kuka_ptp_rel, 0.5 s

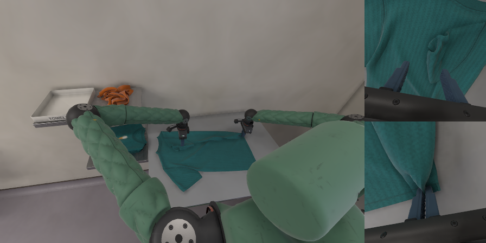R joints 86 50 -110 94 -98 65 -40, 812 -328 19, 6 0 -100, 100 -6 6, 4. L joints 101 42 -119 112 89 -67 -20, 707 163 121, 0 0 -100, 100 2 0, 60. Torso joints 737. Base. Camera -29 252 966, 73 -9 -67, -11 -99 2

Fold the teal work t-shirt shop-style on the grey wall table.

R: PTP_REL {A1 -0.11, A2 -0.29, A3 0.26, A4 -0.91, A5 0.59, A6 0.10, A7 -0.30}
R: GRIP(19.9)
L: PTP_REL {A1 -0.02, A2 -0.03, A3 0.01, A4 -0.08, A5 0.05, A6 -0.01, A7 -0.07}
